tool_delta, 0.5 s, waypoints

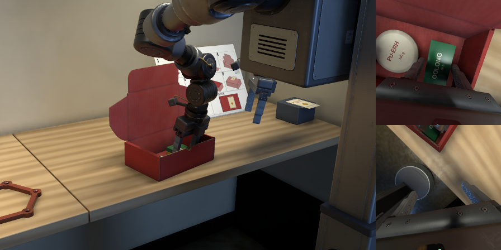R 214 423 1318, -16 99 -2, -8 1 100, 110. L 10 554 1336, -21 96 20, 69 0 72, 68. Base. Camera 590, 1 33 94, 100 -4 0

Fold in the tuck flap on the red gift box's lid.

R504501498500500502460 L524496423500499500483 B500500500
